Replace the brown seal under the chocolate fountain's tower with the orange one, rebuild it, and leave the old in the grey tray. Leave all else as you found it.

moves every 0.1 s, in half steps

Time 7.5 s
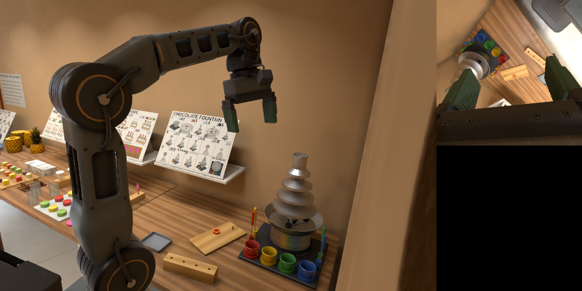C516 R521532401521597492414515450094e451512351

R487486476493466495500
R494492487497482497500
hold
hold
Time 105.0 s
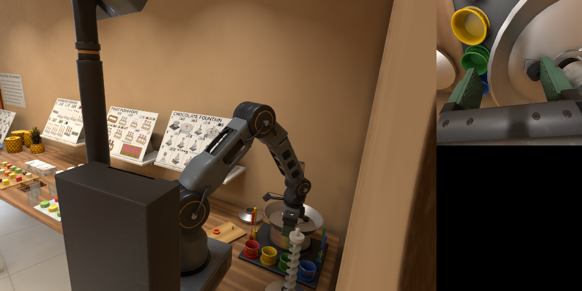C516 R571648476493599509526493596083e528535441

R468510508
R466508488
R480500478
R495492479
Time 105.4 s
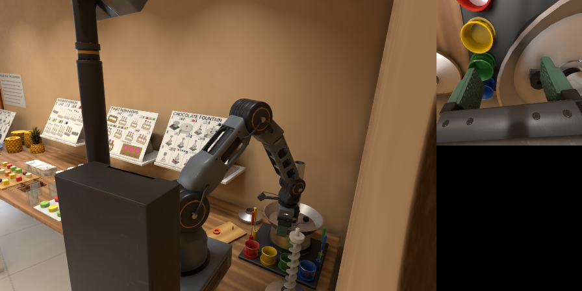C516 R566647474492599509526494596082e525533441

R501488498
R495486515
R494490517
hold
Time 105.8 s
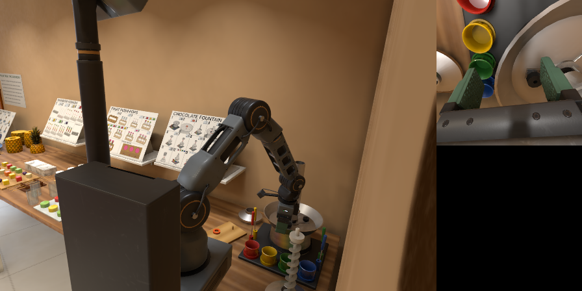C516 R566645476491599508526495597082e524532441

hold
hold
R504492501502488494460
R508484503501474490460
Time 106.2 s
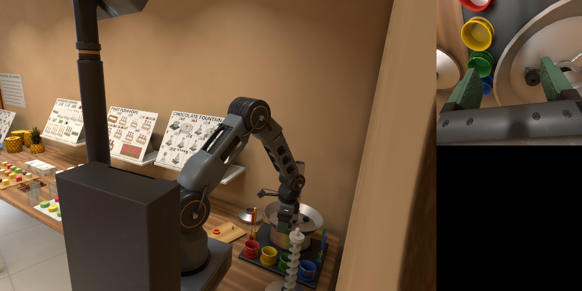C516 R566644477493599508520493598082e523531441

R513484506501460484460
R518490510503452480460
R519492513504448476467
R519494513504448476500
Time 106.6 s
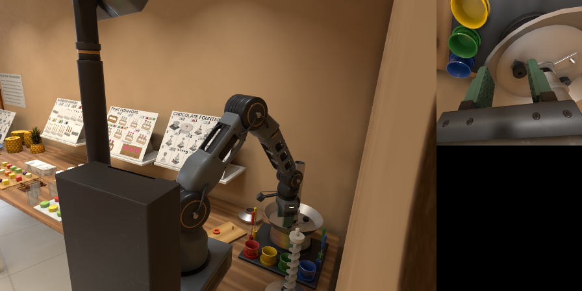C516 R570641479506599510483491598046e521530441

R519494513503448473500
R520494515503448473500
R518496515503450473500
R515500512502456475500
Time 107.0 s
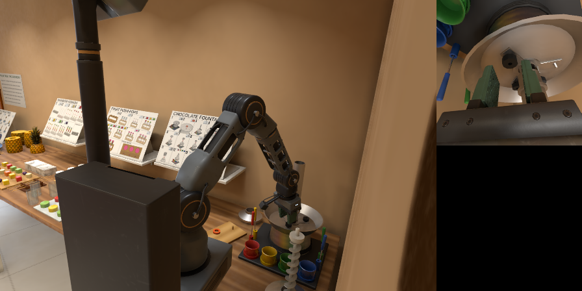C516 R574641482519597517447496585035e520529440

R514512509500468481500
R510522508499482489500
R506518506499492496500
hold
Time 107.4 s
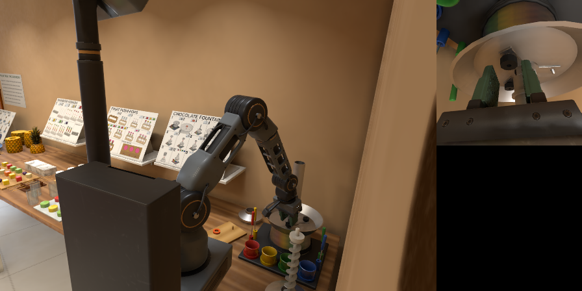C516 R576644483524595520436500577035e521530442

R500500500
hold
R500502500
R500510500
R501520503
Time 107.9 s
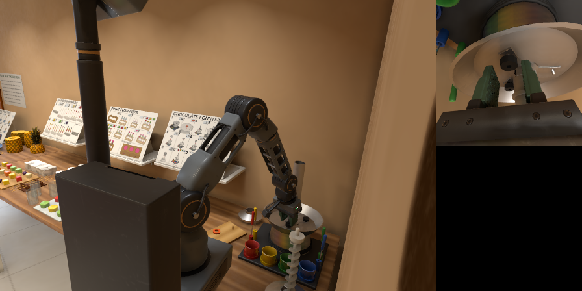C516 R576644483524595520436500577035e522531442

R501524503
R501522503
R500512500
hold
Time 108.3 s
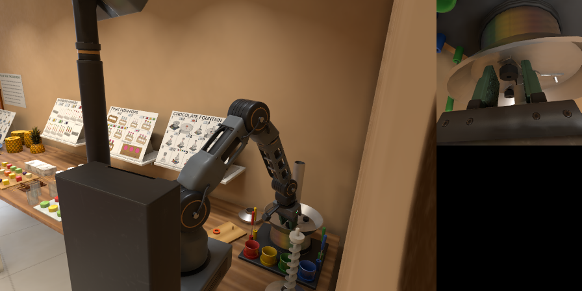C516 R576649484524595520437500577035e524533444

hold
R500500500500500500482
hold
hold
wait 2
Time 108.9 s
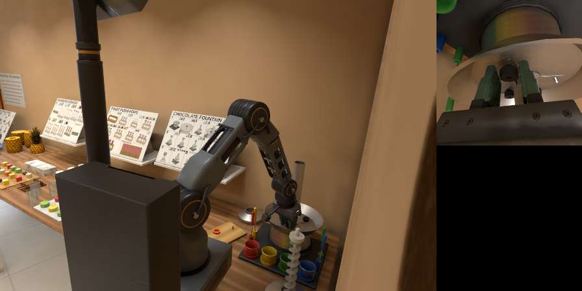C516 R576649484524595520437500577026e524533444

hold
hold
R500500500500492500500
R500500500500484500490
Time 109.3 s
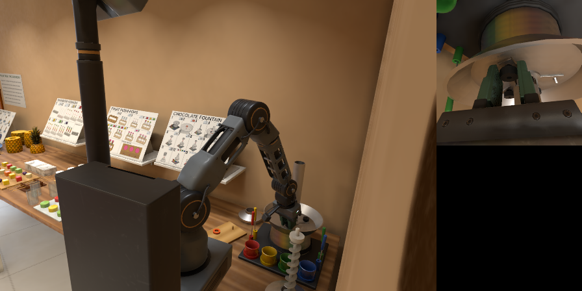C516 R576649484524595520435500576025e524533444

R500500500500482500500
R500498500500484500500
R500498500500490500500
hold
